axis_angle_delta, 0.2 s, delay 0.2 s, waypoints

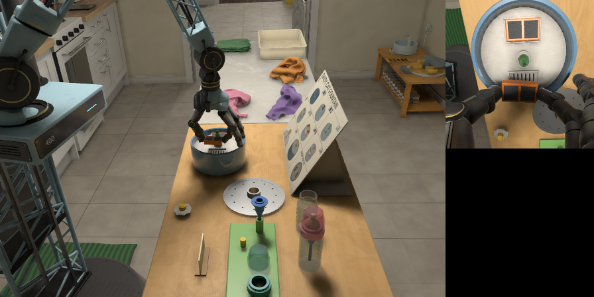R 494 328 136, -1 -1 -100, 99 11 -1, 55, tips 0 -41 176, 30 94 176, 0 37 178, -30 94 176. Base. Camera 877 -820 804, -25 82 -51, 96 27 -5

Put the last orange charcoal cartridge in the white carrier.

position: 0.9 0.3 0.1; rotation: 0.09 -0.06 0.99 4.5; gripper: 4.0; thumb: 0.0 0.9 -0.1; index: 0.0 0.0 0.0; middle: 0.0 -1.3 -0.3; ring: 0.0 0.0 0.0
